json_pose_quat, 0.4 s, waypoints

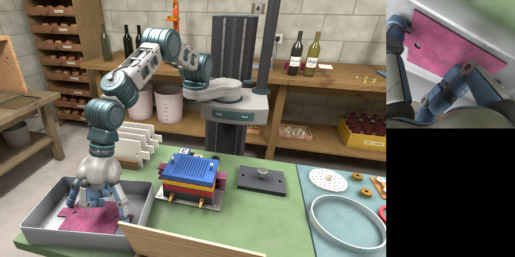R 743 -263 22, 34 -6 -94, 20 98 0, 160, tips 0 -94 157, -23 0 97, 0 93 157, 14 0 130. Base. Camera 1117 76 510, -86 -19 -48, -22 98 1
{"arm": {"position": [0.743, -0.263, 0.022], "rotation": [0.174, 0.099, 0.980, -0.016], "gripper": 0.160, "thumb": [0.000, -0.094, 0.157], "index": [-0.023, 0.000, 0.097], "middle": [0.000, 0.093, 0.157], "ring": [0.014, 0.000, 0.130]}, "base": [0.000, 0.000, 0.000]}

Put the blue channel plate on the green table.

{"arm": {"position": [0.734, -0.252, 0.126], "rotation": [0.176, 0.095, 0.980, -0.015], "index": [-0.024, 0.000, 0.098], "middle": [0.000, 0.091, 0.158], "ring": [0.017, 0.000, 0.128]}}
